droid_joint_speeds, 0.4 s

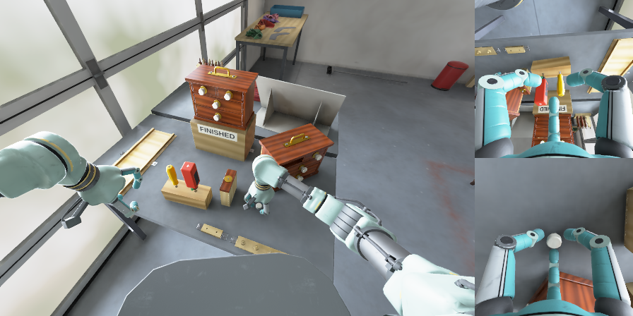R joints 40 19 -55 84 81 -116 70, 488 -122 801, 0 0 -100, 96 28 0, 37, tips 0 -26 146, 23 14 146, -22 13 146. L joints 57 65 -55 136 106 -107 11, 405 267 1049, 28 -14 -95, -1 99 -15, 43, tips 0 30 133, 25 -15 132, -25 -15 133. Torso joints 473. Base. Head -4 47. Camera 105 -4 1509, 68 -5 -73, -7 -100 0

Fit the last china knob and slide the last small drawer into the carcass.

[0.00, -0.01, 0.00, -0.01, 0.00, 0.00, 0.00, 0.96, 0.000, 0.030, 0.000, -0.028, -0.017, 0.000, 0.026, -0.015, -0.001, 0.00, 0.00, 0.00, 0.00, 0.00, 0.00, 0.00, 0.70, 0.000, 0.000, 0.000, 0.000, 0.000, 0.000, 0.000, 0.000, 0.000, 0.000, 0.000, 0.000, 0.000, 0.00, 0.00]
